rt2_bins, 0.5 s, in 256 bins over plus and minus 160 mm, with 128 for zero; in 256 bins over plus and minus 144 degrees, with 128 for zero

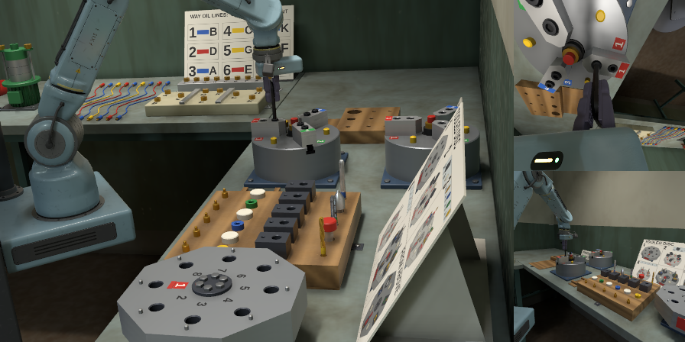R 550 -115 185, 0 1 -100, -97 23 0, 7. Base. Camera -163 -1643 622, 37 86 -35, 90 -42 -9

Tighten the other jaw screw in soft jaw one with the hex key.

0 132 127 128 128 128 75 255 128 128 128
